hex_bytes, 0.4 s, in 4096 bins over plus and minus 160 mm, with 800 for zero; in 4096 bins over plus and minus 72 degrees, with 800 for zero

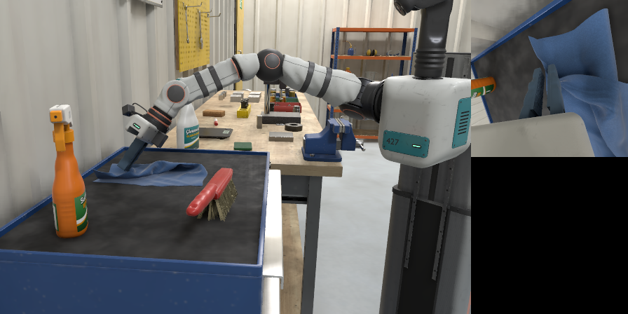R -261 287 968, -56 79 -25, 6 34 94, 12. Camera 1286, 0 26 96, 100 -1 0

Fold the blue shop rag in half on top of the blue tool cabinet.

8477DE78E8087F77F7AFE
